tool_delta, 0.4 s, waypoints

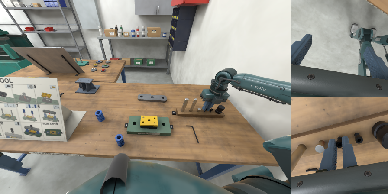R 352 419 379, 1 100 1, 100 -1 -7, 12. L -433 340 68, 0 100 0, 98 0 22, 97. Base. Head -13 41. Camera 474, 0 66 75, 100 0 0

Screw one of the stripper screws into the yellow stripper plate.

R499499470500500500489 B500500500 E500500
